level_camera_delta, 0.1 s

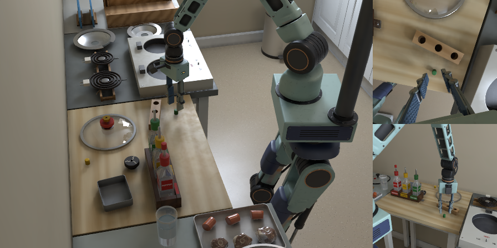R -45 1056 1406, 0 100 0, -64 0 77, 42. Base. Camera 1972, 0 64 77, 100 0 0

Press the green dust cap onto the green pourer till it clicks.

R502520499
